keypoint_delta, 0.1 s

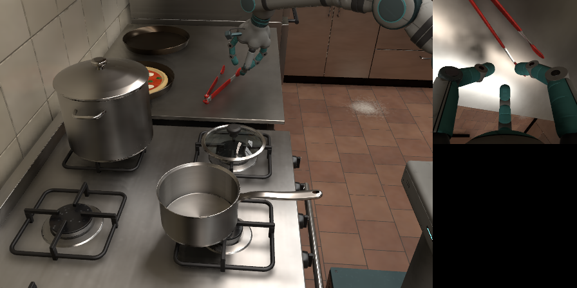R 94 632 1398, -24 94 25, 7 -24 97, 42, tips 0 -31 179, 27 15 179, -26 15 179. Camera 1604, 0 57 82, 100 0 0

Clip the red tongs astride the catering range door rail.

R481499475501500503495501494t500500500i500500500m500500500
